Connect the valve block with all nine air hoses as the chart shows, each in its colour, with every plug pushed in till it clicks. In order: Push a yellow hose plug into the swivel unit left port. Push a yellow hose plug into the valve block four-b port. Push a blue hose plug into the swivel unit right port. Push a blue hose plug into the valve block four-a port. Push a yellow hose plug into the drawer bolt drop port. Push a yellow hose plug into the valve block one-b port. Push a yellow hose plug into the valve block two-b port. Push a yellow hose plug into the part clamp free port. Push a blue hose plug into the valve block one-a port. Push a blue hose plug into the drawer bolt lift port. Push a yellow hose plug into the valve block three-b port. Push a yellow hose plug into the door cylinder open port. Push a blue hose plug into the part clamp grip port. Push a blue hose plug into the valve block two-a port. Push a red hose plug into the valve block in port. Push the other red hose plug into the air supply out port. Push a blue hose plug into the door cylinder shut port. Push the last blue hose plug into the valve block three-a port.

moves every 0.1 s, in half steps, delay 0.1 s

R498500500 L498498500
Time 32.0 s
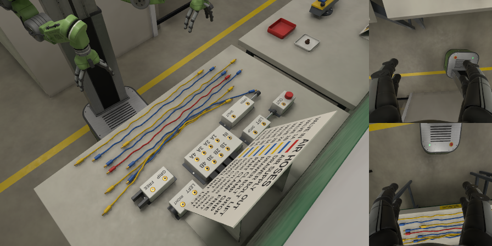C556 R399699446500600500579500562126t518426647i518574647m482574647r482426647e342664490 L517699545500600500421500438126t518574647i518426647m482426647r482574647e445664551

B503500501
B509501502
L498498500 B519501504
R500500498 B528502505
B537502507
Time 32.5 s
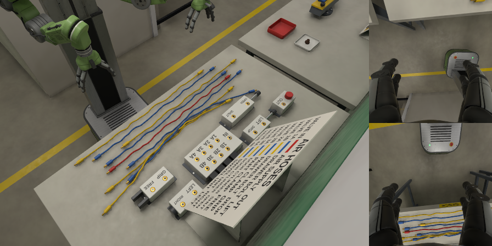C556 R403698444500600500578500562126t518426647i518574647m482574647r482426647e345664487 L519699544500600499422500438126t518574647i518426647m482426647r482574647e447664548

B545503509
B552504510
B556504511
B559504512
B560505512
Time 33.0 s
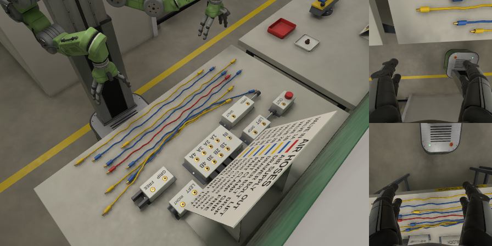C556 R423699426500600500576500565126t518426647i518574647m482574647r482426647e362664469 L536699530500600500424500435126t518574647i518426647m482426647r482574647e463664534

B560505512
B558504511
B555504511
B550504510
B543503509
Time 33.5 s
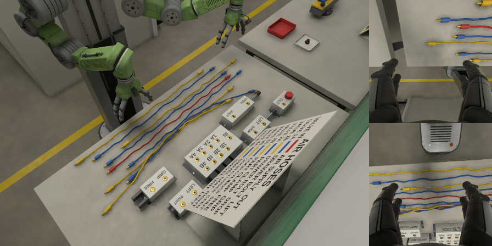C556 R448699406500600500573500568126t518426647i518574647m482574647r482426647e385664447 L557699515500600500427500432126t518574647i518426647m482426647r482574647e483664516

B535502507
B526501505
B517501503
hold
hold
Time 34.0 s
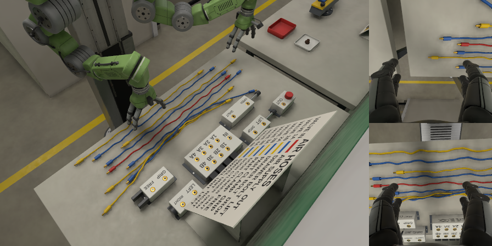C556 R461699397500600500572500569126t518426647i518574647m482574647r482426647e398664436 L567699508500600500428500431126t518574647i518426647m482426647r482574647e495664506

hold
hold
L500500498
R502502496
hold
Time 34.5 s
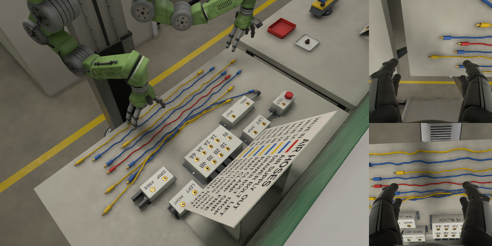C556 R460699398500600500572500569126t518426647i518574647m482574647r482426647e399664435 L567699508500600500428500431126t518574647i518426647m482426647r482574647e495664506

hold
hold
hold
R492500496498498502500t500505500i500495500m500495500r500505500 L496500492502508500500t500494500i500506500m500506500r500494500
R488502489496494504500t500511500i500489500m500489500r500511500 L497504478504520502500t500489500i500511500m500511500r500489500e500492492
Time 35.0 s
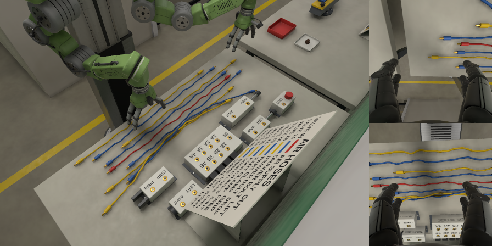C556 R460699398500600500572500569126t518426647i518574647m482574647r482426647e399664435 L567699508500600500428500431126t518574647i518426647m482426647r482574647e495664506

R483504483494490506500t500512500i500489500m500489500r500511500 L496508462508534506500t500488500i500512500m500512500r500488500
R477504477492488508500t500510499i500489499m500489499r500511499 L494510452510546508500t500491500i500511500m500511500r500489500
R467504472488484509500t500507500i500489500m500489500r500511500 L493514442512560511500t500493500i500511500m500511500r500489500
R463502468485480511500t500505500i500489500m500489500r500511500 L489512435513570513500t500495500i500511500m500511500r500489500
R459502470487478513500t500505500i500488500m500488500r500512500e490506506 L485512433513574515500t500495500i500511500m500511500r500489500
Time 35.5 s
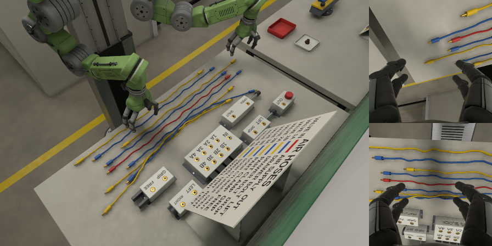C556 R455700392494599492564510576099t518442647i518556647m482556647r482444647e398663436 L566702497495599509407498464098t518558647i518444647m482444647r482556647e496661502

R457502470487480515500t500506500i500489500m500489500r500511500e494508504 L485512437513574515500t500494500i500511500m500511500r500489500e501490482
R457502470487480517500t500507500i500489500m500489500r500511500 L485512443513572517500t500493500i500511500m500511500r500489500
R457500470487478517500t500508500i500488500m500488500r500512500e492506506 L482510449513572517500t500492500i500511500m500511500r500489500
R457500472489478520500t500509500i500488500m500488500r500512500 L480506453513572519500t500491500i500512500m500512500r500488500
R457500474489480520500t500509500i500488500m500488500r500512500 L478508457513572521500t500491500i500512500m500512500r500488500
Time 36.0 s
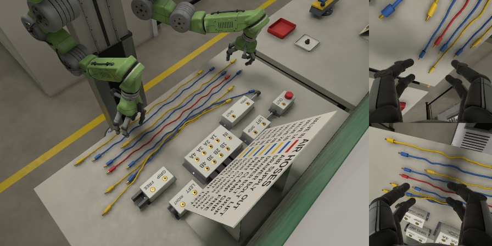C556 R444700384483596479545526585072t518452647i518540647m482540647r482460647e395664438 L562705482492596527405485527072t518548647i518460647m482460647r482540647e496657494

R455500474489480520500t500509500i500488500m500488500r500512500e490510508 L478506463515572523500t500491500i500512500m500512500r500488500
R453500476491478522500t500510500i500488500m500488500r500512500e488514507 L475506469515570523500t500491500i500512500m500512500r500488500e499490486
R453498476493478522500t500512500i500488500m500487500r500513500 L473504475515570525500t500488500i500513500m500513500r500487500e489496481
R453500478493480524500t500512500i500494500m500494500r500506500e492502506 L471504479517570525500t500488500i500506500m500506500r500494500e485498483
R455500480493480524500t500512500i500494500m500494500r500506500e483506511 L471504483519570527500t500487500i500506500m500506500r500494500e483504487
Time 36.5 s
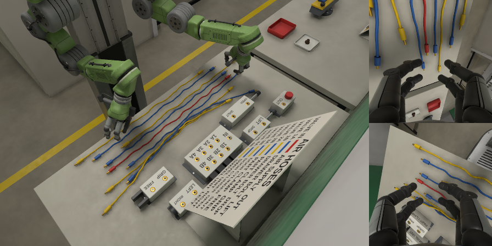C556 R432700377470590468523539589039t518467647i518523647m482522647r482478647e392666440 L556707474495590544444461574040t518533647i518477647m482477647r482523647e495654489

R453502480493478524500t500512500e481506513 L469504489519568527500t500487500i500504500m500504500r500496500e480510489
R453502482493478526500t500504499i500492498m500491498r500509498e481508515 L468504492519568529500t500492498i500514496m500514496r500486496e476512495
R453502482495478528500t500513495i500477491m500477491r500523491e483510513 L468502498521568529500t500498500i500502500m500502500r500498500e472510499
R453504484497480528500t500503500i500499500m500501500r500499500e485518513 L466502502523566531500t500496499i500505499m500505499r500495499e472514503
R451502484497480528500t500509498i500492497m500492497r500508497 L466502506525566531500t500498501i500495502m500495502r500505502
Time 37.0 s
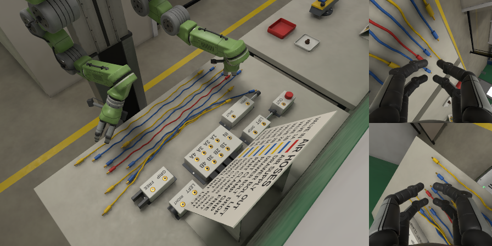C556 R420700371458580457496545589009t518483644i518508643m482507643r482493643e387668443 L549708472506581559506441581017t518520646i518486646m482486646r482514646e488656487

R451504486497480530500t500497503i500512505m500511504r500489504e483522515 L465502510527564531500t500498500
R453504486498480532500i500508502e483524515 L463500514529564531500
R455508488500480532500e483524515 L461502518530562533500i500498500m500498500r500502500
R456508490501480530500i500504501 L463500522532562534500
R456508492501482530500e481520517 L463502524534560534500
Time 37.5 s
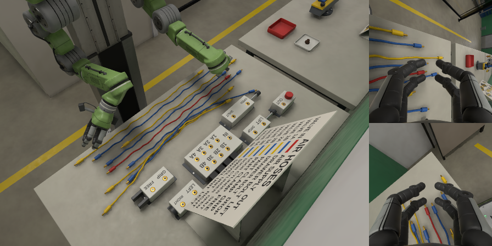C556 R408701367447567448468541586019t518482647i518517646m482517647r482483647e383673447 L540708476522569569562435545019t518518646i518482647m482482647r482518647e479657491

R458508494500482532500 L461500526537558532500
R460508494502484532500 L461498528539558532500
R460508494502484534500e483512517 L461498530541556532500
R462508494504484534500 L460498532543554532500
R466508496504484532500 L460496532545554532500
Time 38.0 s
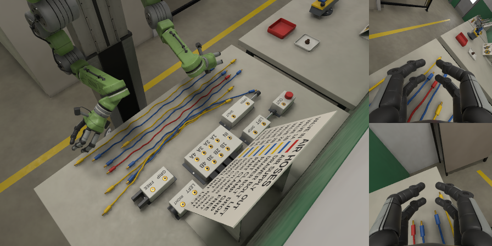C556 R397703365439552441446526580020t518482647i518518647m482517647r482483647e379677452 L531707483543554573586452485020t518518646i518482647m482482647r482518647e469660502

R468508498504486532500 L462496534547552530500
R468506498504488532500 L462496532549550528500
R474506499505490528500 L469496529543542524500
R480504499505492522500e491516512 L475496523535532518500
R488502499503494516500e496516508 L483498515525520511500e498542538
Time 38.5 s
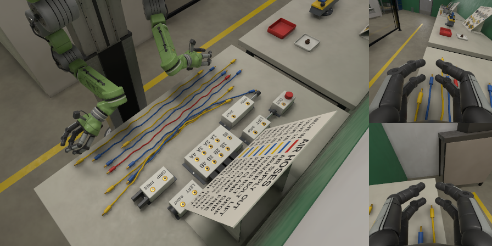C556 R390705364433538436433506574020t518482647i518518647m482517647r482483647e376677456 L523705490563539568576488436020t518518646i518482647m482482647r482518647e464660518

R492500500502496510500e496508506 L490498510518512507500e501528524
R496502500502498506500 L496500504510506504500e499514512
L498498502506504502500
hold
hold
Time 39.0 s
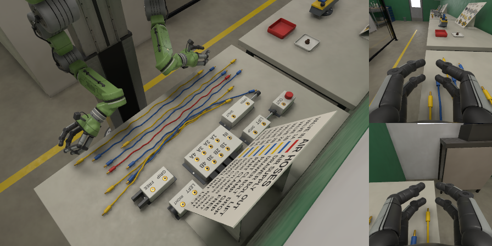C556 R388705364432535435431500572020t518482647i518518647m482517647r482483647e375679457 L521705492567534566570500428020t518518646i518482647m482482647r482518647e464665524

hold
R510526498 L487528485500496500500
R518554497500498500500 L471556471500492500500
R518576495 L471574473500490500500
R510582496 L483578483500492502500
R504572500 L492570492498496502500
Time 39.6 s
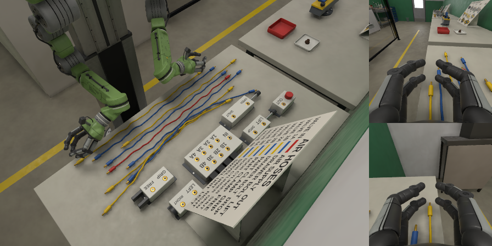C556 R391714363433534435430500572020t518482647i518518647m482518647r482482647e376682455 L517714488565533569573500432020t518518646i518482647m482482647r482518647e466663515

R502552502 L496552498
R502530502 L494530506
R500516502 L492516510
R500508502 L494510508
R498506500 L496512504
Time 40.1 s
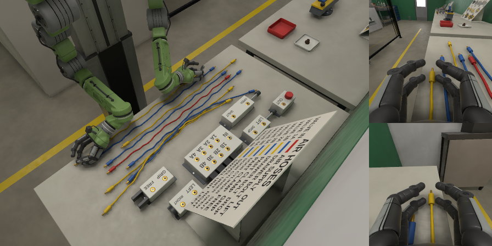C556 R392726363433534435430500572020t518482647i518518647m482518647r482482647e378684453 L515726488563534570574500433020t518518646i518482647m482482647r482518647e467671512

R500506500
R500506500500500500500r500499500 L498506500
hold
hold
Rt500506500i500495500m500495500r500505500 Lt500495500i500505500m500505500r500495500
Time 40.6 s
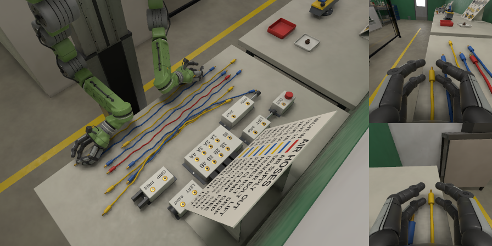C556 R392726363433534434430500571020t518482647i518518647m482518647r482483647e378684453 L515727488563534569574499433020t518518646i518482647m482482647r482519647e467671513

hold
Rt500506500i500494500 Li500505500r500494500
Rt500506500i500494500m500494500r500506500 Lt500495500i500505500m500506499r500493499
Rt500506500i500494500m500493500r500505500 Lt500495500i500505500m500507499r500492499
Rt500506500i500494500r500506500 Li500505500r500492499
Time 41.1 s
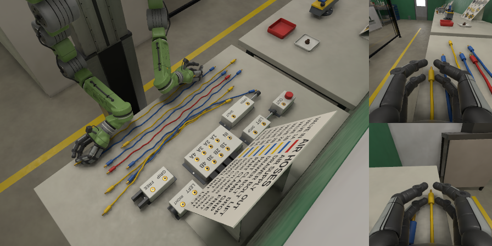C556 R391726363433534434430500572007t518489647i518512647m482517647r482487647e378685453 L515726488563534569574499433009t518512646i518487647m482482647r482517648e467671513

Rt500505500i500494500m500497499r500501500 Lt500495500i500506500m500507499r500493499
R498506498t500504498i500495498m500491497r500507497 Lt500495500i500506500m500508499r500492499
Rt500513492i500481489m500477489r500521489 Li500506500r500492499
Rt500509494i500486492m500482492r500516492 Lt500495500i500506500m500509499
Rt500507496i500489494m500484494r500513494 Lt500504500i500497499m500508498r500498499
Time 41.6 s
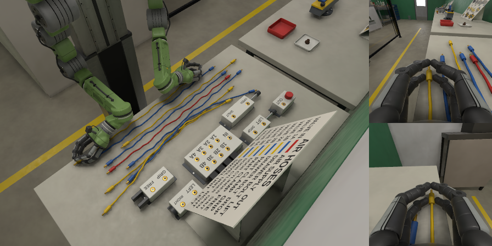C556 R391726363433534434430500572000t518495646i518506647m482515647r482490647e378684453 L514726488563534570574500433000t518506647i518493648m482483648r482511648e467671512

Rt500502498i500496497m500488496r500508497 L502508502t500504499m500509497r500498498
Rt500496500i500502500m500493499r500502500 Lm500511497
Rt500494501i500505501m500495500r500500501 Lm500512496
Rm500494499r500501500 Lm500512496r500497498
Rm500493499 Lm500513496
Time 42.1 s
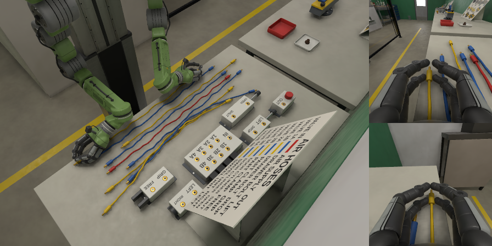C556 R391726363433534434430500572000t518492646i518508646m482515647r482489647e378684453 L514726488563534570574500433003t518510647i518490647m482484648r482512647e467671512

Lm500514495
Rm500492498r500503499 Lm500515495r500496498
Rt500501500i500499500m500491497 Lm500516495
R506500494m500490497r500504498 L506502494m500516494
R512490491 L515490483m500516494r500495499
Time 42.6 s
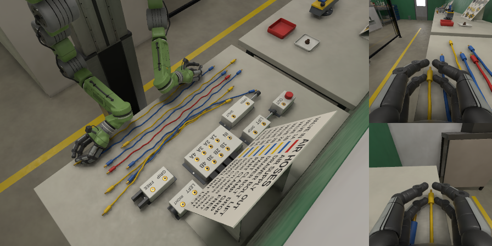C556 R391726364433534434430500572006t518489647i518511647m482514648r482488648e378684453 L514726488563534570574500433004t518510646i518490647m482486648r482512646e467671513

R527470481502502496500m500489497r500505498 L530470465498498502500m500516494
R541444470508506492500r500507497 L545446446492496508500m500514494r500491498
R550428460513512487500m500490496r500508497 L553430434485492511500
R552422456515516483500r500509497 L555422431481490513500r500488496
R554424453517518481500r500510497 L557422433481490515500r500487496
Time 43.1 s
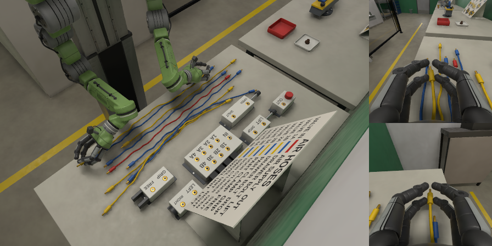C556 R400715357432543441434500575004t518490647i518510647m482511648r482486648e385685447 L524715476558543570577500436004t518510646i518490647m482491647r482516648e468669506

R554424449517518479500r500510496 L561424433479490515500m500512494r500485495
R555424445515518477500m500490495r500511496 L565424435477490515500r500484495
R555424443515518477500r500512496 L565424437477490515500r500484494
R557424441515518477500m500489495r500512496 L565424437477490515500r500483494
R559424441515518475500m500489495r500513495 L563426437475490515500r500483493
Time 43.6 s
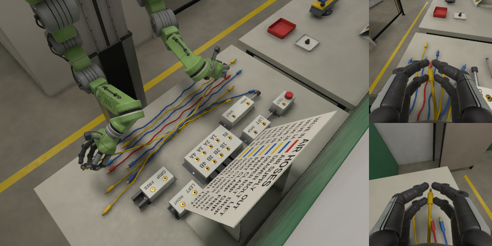C556 R414696343434563459447500585004t518490647i518510647m482512647r482487647e405679427 L540697459543563565583500444004t518510646i518490647m482490647r482515648e476660489

R559426439513518473500m500488495r500513495 L563426437473488515500r500482493
R561426435513518473500r500514495 L563428437471488515500r500482492
R563428435513520471500 L565428437471488513500r500482492
R565430435511520471500m500487494r500515494 L563430437471488513500r500481492
R565434435509520468500 L561432437469488513500m500515493
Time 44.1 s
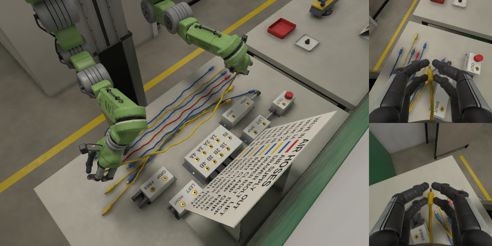C556 R431679326445581479463499593004t518490647i518510647m482512647r482487647e421656402 L556679442527581553589500454004t518510646i518490647m482488647r482513647e492643472

R567436433510520466500m500486494r500515494 L561434437467486512500r500481492
R569440435508522466500r500516494 L557438437465484512500m500516493
R573444439506522464500 L549444434465484512500m500517492r500481491
R577450448506522464500m500485493r500517493 L537452428465486510500
R580456456504522464500 L522458419466484508500m500518492r500481491
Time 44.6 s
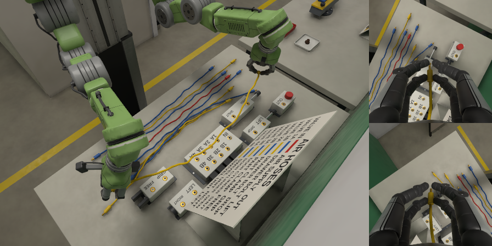C556 R449664310467594495482499598004t518490647i518510647m482512647r482488647e431627380 L570664424510594532594501466004t518510646i518490647m482487647r482512647e510624460

R584466466502522464500m500484493r500517493e525456445 L504466410464484508500m500519492e527488477
R585476476500522464500 L487476403464484508500r500481491
R587486488500522464500m500483493r500518492 L471486399466484506500m500520491r500480491
R584496498498522466500e517506485 L459496396468484504500e502522462
R582506508498522468500m500482493e508504498 L449506399470484505500m500521491r500480490e487526469
